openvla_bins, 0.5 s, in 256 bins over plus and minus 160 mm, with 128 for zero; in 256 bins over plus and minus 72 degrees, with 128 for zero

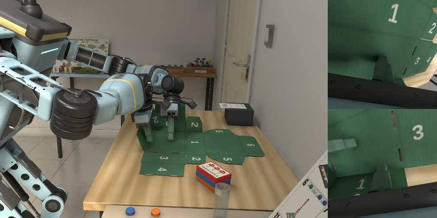R -50 103 1028, 16 88 44, -9 46 -88, 0. L 27 108 1095, -4 98 -20, -5 -20 -98, 0. Base. Camera 437, 2 -96 -29

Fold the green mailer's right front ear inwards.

192 122 55 111 122 143 0 128 128 128 128 128 128 0 128 128 128
